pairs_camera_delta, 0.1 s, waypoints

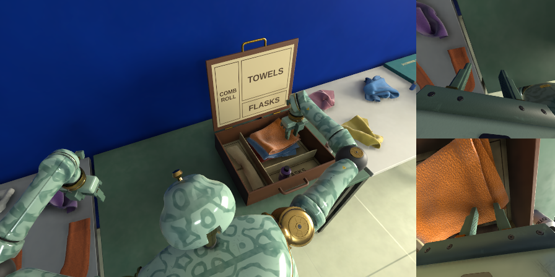R 386 -16 1105, 10 63 77, 92 -35 16, 33. L -389 196 796, 1 59 81, 99 9 -8, 59. Base. Camera 924, -5 -66 -75

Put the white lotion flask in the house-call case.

R: position x=-1 y=-12 z=-14 rotation rx=+0.7 ry=-0.1 rz=+0.0 | L: position x=+0 y=+0 z=+0 | base forward=+0 left=+0 turn_left=+0.0
